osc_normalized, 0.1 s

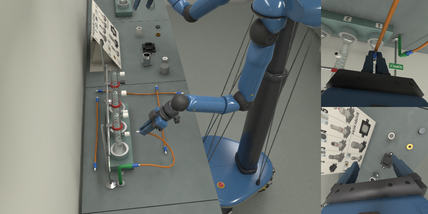R 491 -666 1083, 37 -10 -93, -80 -54 -25, 94. L 567 274 987, 71 0 -71, 0 100 0, 13. Base. Camera 643 1377 2213, -10 -71 -70, -99 12 1

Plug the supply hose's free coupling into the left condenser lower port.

[0.000, 0.000, 0.000, 0.000, 0.000, 0.000, -1.00, 0.023, 0.009, 0.009, -0.002, 0.091, 0.000, 0.99, 0.000, 0.000, 0.000]
